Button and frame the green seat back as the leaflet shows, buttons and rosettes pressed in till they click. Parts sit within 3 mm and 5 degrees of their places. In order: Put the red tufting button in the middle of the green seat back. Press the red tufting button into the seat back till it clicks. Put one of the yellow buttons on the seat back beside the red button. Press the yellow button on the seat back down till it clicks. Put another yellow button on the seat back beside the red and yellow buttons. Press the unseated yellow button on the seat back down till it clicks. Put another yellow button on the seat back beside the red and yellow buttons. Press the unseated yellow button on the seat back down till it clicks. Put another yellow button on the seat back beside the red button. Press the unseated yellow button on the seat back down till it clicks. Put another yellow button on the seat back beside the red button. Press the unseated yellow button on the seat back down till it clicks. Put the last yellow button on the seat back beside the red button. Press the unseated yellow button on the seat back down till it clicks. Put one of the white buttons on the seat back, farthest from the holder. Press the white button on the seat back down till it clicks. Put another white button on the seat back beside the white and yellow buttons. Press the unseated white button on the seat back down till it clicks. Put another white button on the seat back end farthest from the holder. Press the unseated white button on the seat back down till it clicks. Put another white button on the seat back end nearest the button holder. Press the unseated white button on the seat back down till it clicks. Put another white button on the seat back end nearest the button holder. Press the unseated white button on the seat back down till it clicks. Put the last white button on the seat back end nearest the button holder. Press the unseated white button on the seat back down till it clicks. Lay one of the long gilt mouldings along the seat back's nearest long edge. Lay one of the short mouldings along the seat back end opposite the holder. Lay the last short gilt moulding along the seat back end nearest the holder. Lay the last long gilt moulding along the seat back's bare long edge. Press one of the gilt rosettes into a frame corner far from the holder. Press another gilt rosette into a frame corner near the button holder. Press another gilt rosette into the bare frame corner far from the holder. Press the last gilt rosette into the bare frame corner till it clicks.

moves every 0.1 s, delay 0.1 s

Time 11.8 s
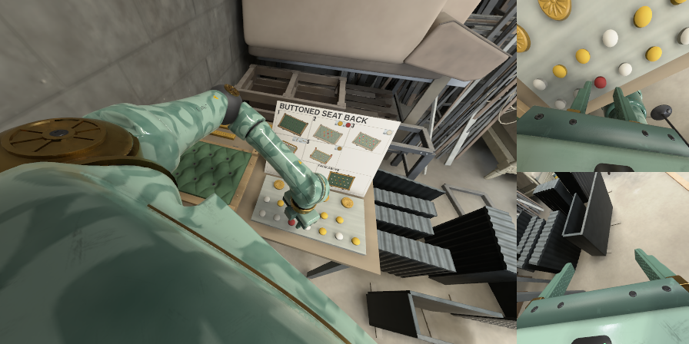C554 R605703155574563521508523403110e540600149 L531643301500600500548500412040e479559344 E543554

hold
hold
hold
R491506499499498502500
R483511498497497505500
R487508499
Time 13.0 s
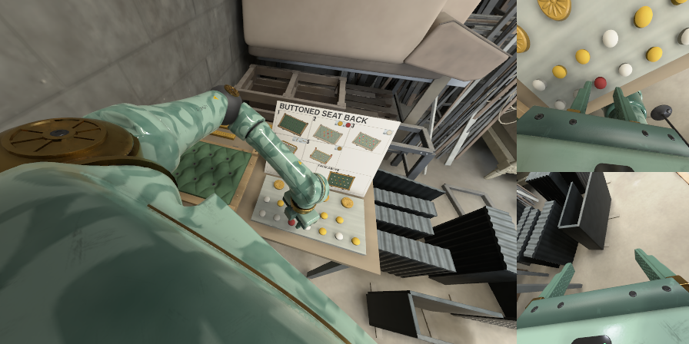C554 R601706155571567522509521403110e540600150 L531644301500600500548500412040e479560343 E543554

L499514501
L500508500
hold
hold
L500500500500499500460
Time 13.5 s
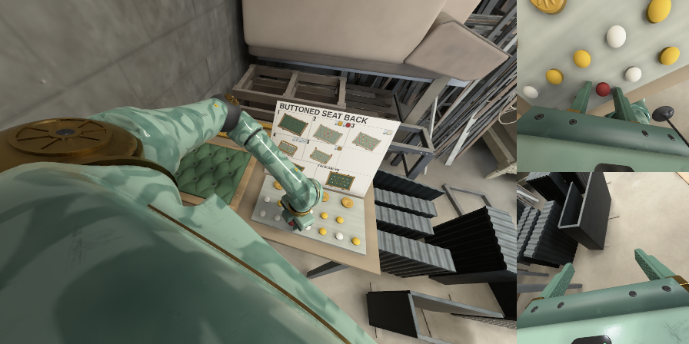C554 R601706155571567522509521403110e540600150 L530650302500600500548500412040e478564342 E543554

hold
hold
hold
L500497500
L500487500
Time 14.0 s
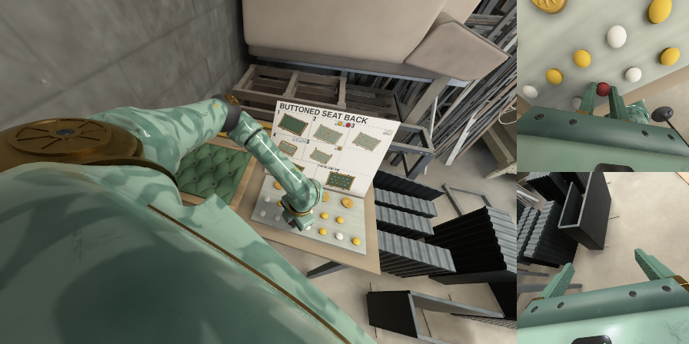C554 R601706155571567521509521403110e540600149 L530650302500600500548500413024e478564342 E543554

L499475501
L491465506
L481461512
L468473520
L458487527
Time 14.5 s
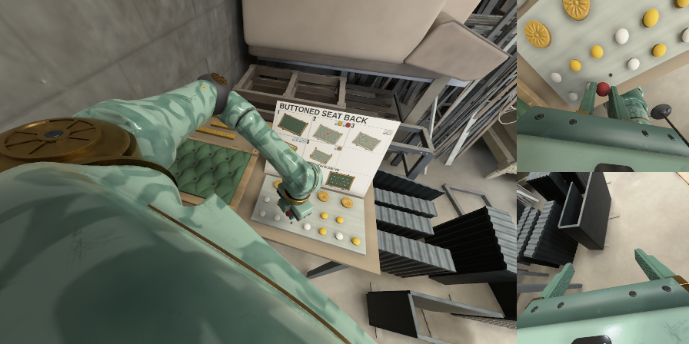C554 R601706155571567522509521403110e540600150 L525635306501600500548499412024e473555347 E543554

L454496530
L453499531
L453500530
L454500530
L454500530
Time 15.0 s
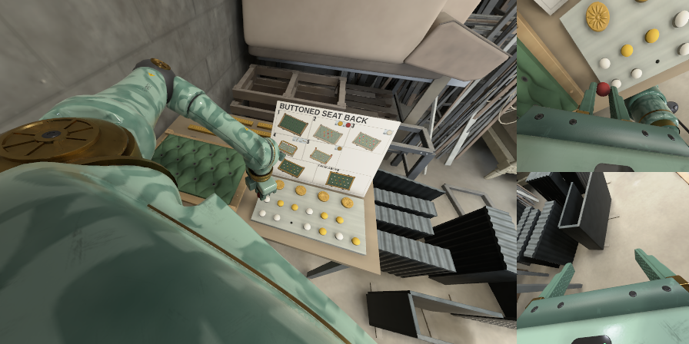C554 R601706155571567522509521403110e540600149 L500633322501600499548499413024e442548349 E543554

L454500530500500501500
L453500530
L454500530
L454500530
L454500530
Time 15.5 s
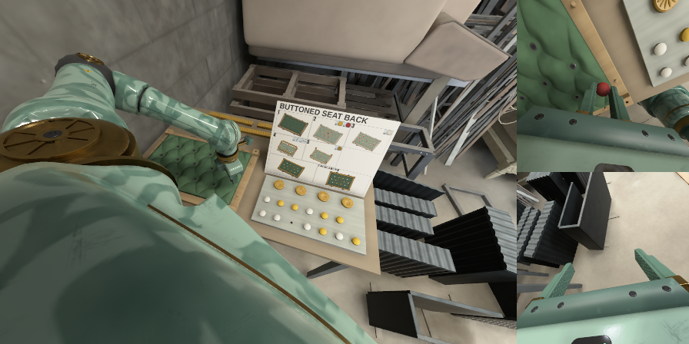C554 R601706155571567522509521403110e540600149 L475633339500600499548499413024e414542338 E543554

L454500530
L454500530
L455499530
L455499530e485496483
L455500529e488498486
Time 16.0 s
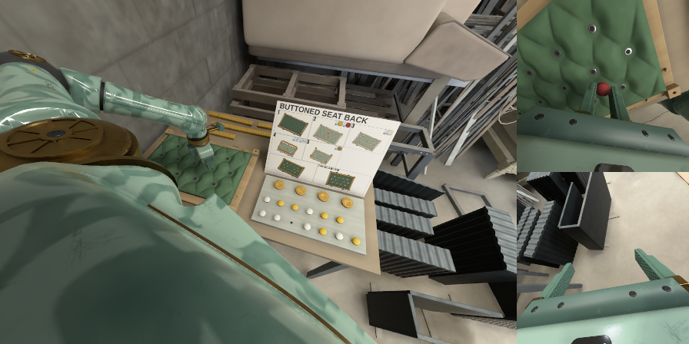C554 R601706155571567522509521403110e540600149 L450633356501600499549499413024e399536326 E543554

L457500528e492498489
L467499522e495499495
Re505499501 L477499515e497500497
L488500508
hold
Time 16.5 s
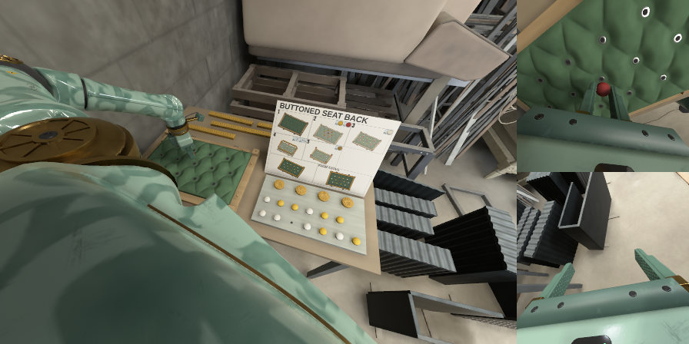C554 R601706155571567522509521403110e540600149 L432633368500600500548499413024e395536321 E543554

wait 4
L500499500
hold
hold
L499510498
L499521497
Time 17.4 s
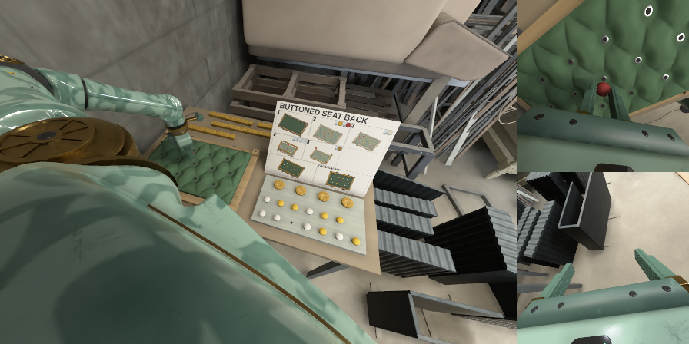C554 R601706155571567521509521403110e540600149 L431633368500600500548500412024e395536321 E543554

L499523497
L499519498
L499514499
L500509500500500500510
L500504500500500500508
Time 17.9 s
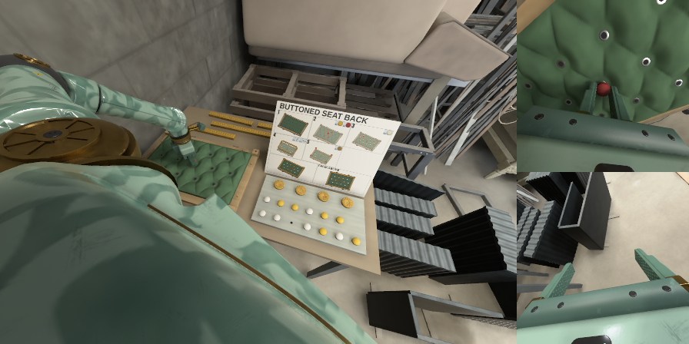C554 R601706155571567521509521403110e540600149 L431643367500600500548500413024e399537326 E543554

hold
hold
L500499500
L500494500
L501489500500500500469
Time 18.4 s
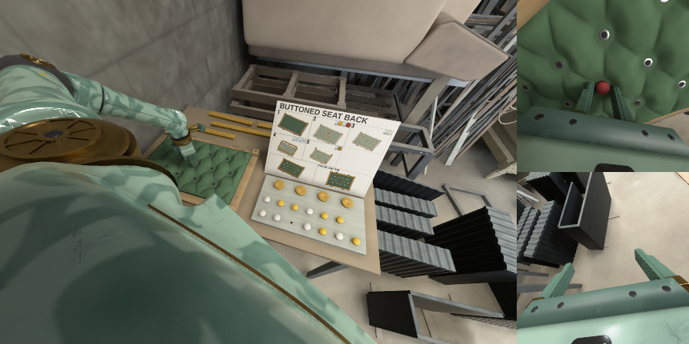C554 R601706155571567521509521403110e540600149 L431644367500600499548499413032e400538326 E543554

L501491500
hold
hold
hold
L500504500
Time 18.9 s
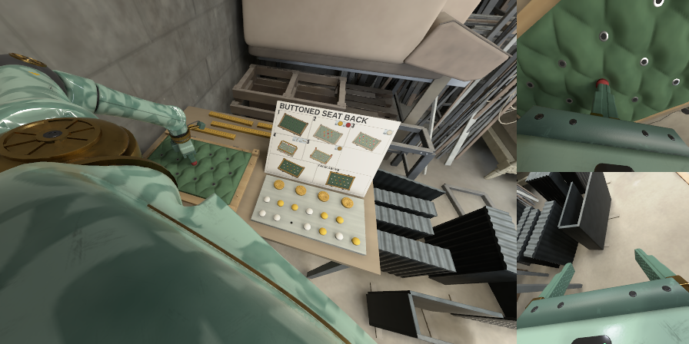C554 R601706155571567521509521403110e540600149 L431641367500600500548500413000e398537325 E543554

L500509500
L500511500
L499510500
L499511500
hold
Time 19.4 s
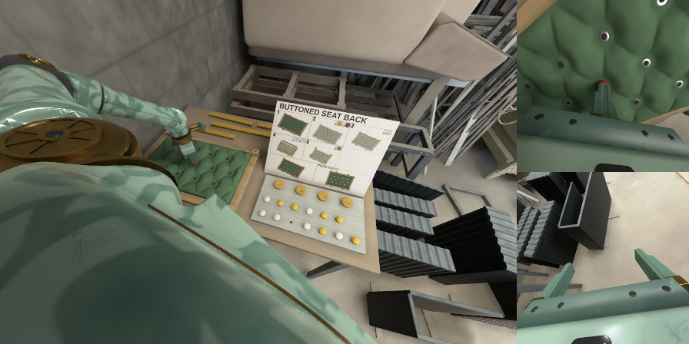C554 R601706156571567522509522403110e540600150 L431643368500600500549500413000e399538327 E543554

hold
L500499500
L503488498499500500514
L516479492500500500500
L530477484501500500533
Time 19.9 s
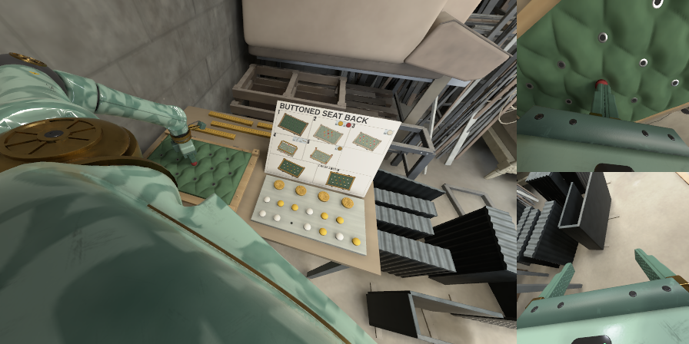C554 R601706155571567521509521403110e541600148 L432640366500600499549499413013e399537324 E543554

L541486479
L546496478499500500507
L548500477499500500500
L547500477
L547500475
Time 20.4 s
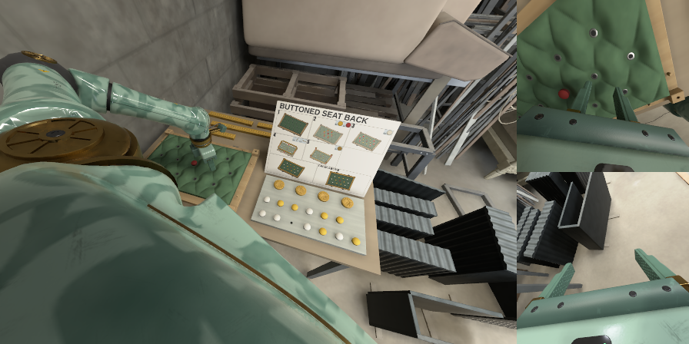C554 R601706155571567521509521403110e540600149 L456635354500600500548500413040e401537328 E543554

L548500476
L548500476e533507524
R500500500 L547500477
L547499477
L548500475
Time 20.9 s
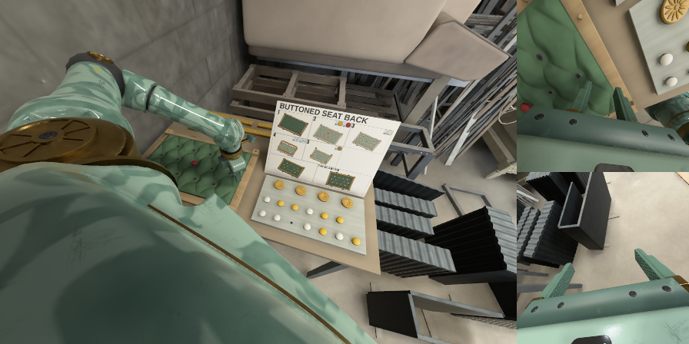C554 R601706155571567521509521403110e540600149 L482635341499600500548500413040e418542340 E543554

L548500476
L547499476
L547499476e552507511
L547500476e553505508
L545503478e551507503
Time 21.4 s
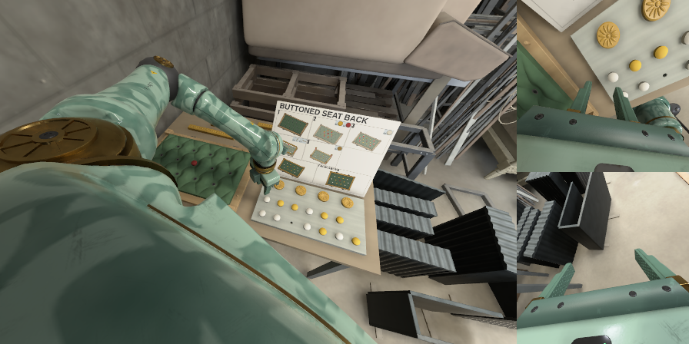C554 R601706155571567521509521403110e540600149 L510635327499600500548500413040e450548350 E543554

L541508480
L526514487500501499500
L510517494
L501512499
hold
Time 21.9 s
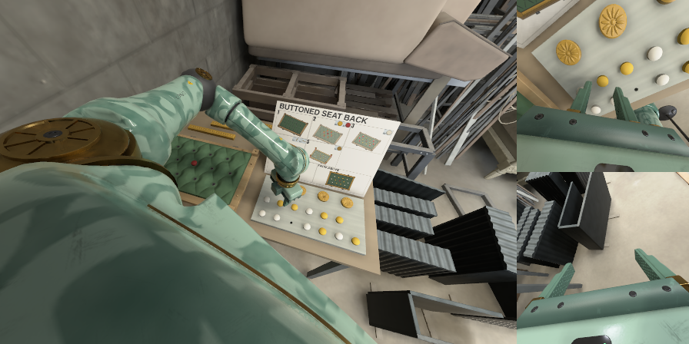C554 R601706155571567521509521403110e540600149 L522642320500600500548500412040e464553349 E543554

hold
L500500500
hold
hold
hold
L499509500
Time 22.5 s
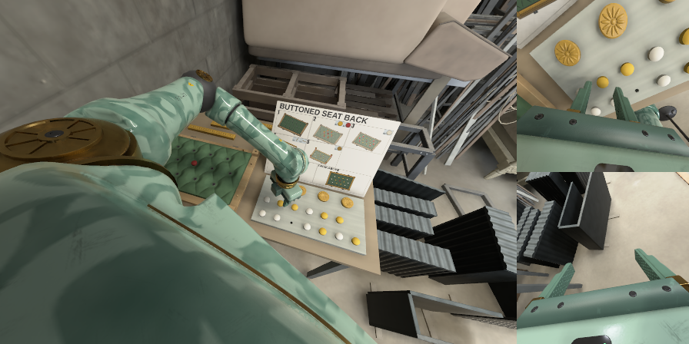C554 R601706155571567521509521403110e541600149 L522642321500600500548500412040e464554348 E543554

L499519500
L500520500
L500515500
L500508499
hold
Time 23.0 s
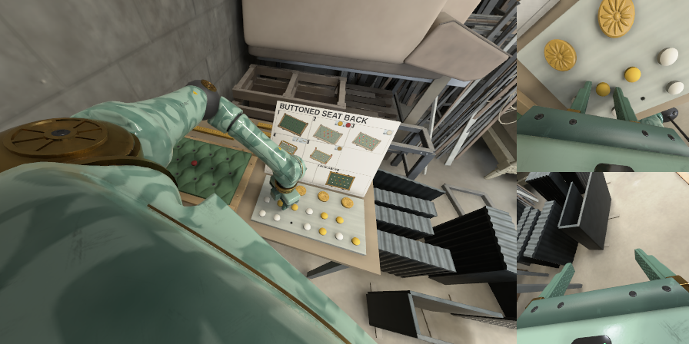C554 R601706155571567521509521403110e541600149 L522650320500600500548500412040e465558347 E543554

hold
L499500500500499500460
hold
L500500500500500500500
hold
L500498500
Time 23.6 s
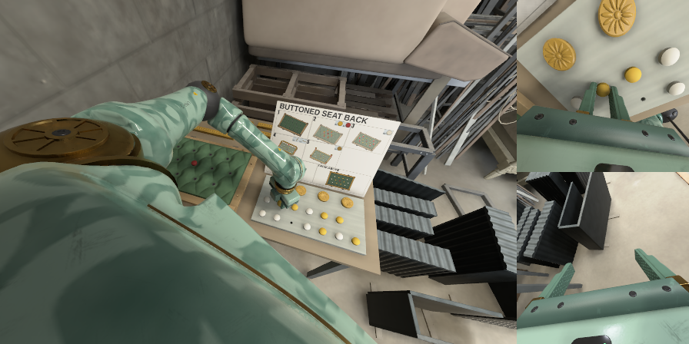C554 R601706155571567521509521403110e541600149 L522651320500600500548500412024e465559347 E543554

L500487500
L498474501
L489464505
L477461511
L464473517
